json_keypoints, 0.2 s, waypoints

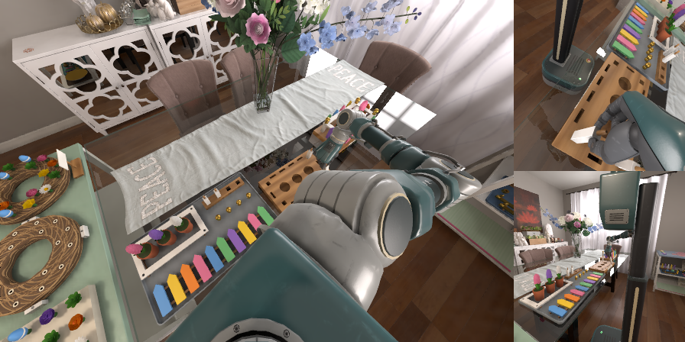R 154 -558 100, -12 -21 -97, 16 96 -23, 5, tips 15 32 124, 16 60 125, 7 45 62, -11 42 56, -22 42 51. Base. Head -46 60. Camera 96 -55 755, 35 -35 -87, -72 -69 0
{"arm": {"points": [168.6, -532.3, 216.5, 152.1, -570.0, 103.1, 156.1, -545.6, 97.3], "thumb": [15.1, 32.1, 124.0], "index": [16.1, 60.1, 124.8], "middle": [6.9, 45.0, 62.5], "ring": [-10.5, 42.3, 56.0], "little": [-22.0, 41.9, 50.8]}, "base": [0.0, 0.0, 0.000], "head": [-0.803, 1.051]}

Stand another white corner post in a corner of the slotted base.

{"arm": {"points": [167.0, -532.6, 216.7, 154.5, -565.5, 101.5, 157.8, -546.2, 97.4], "thumb": [16.0, 43.1, 120.1], "index": [17.7, 49.3, 121.0], "ring": [-10.3, 42.2, 56.0], "little": [-21.6, 41.9, 50.7]}, "base": [-0.1, 0.0, 0.000]}
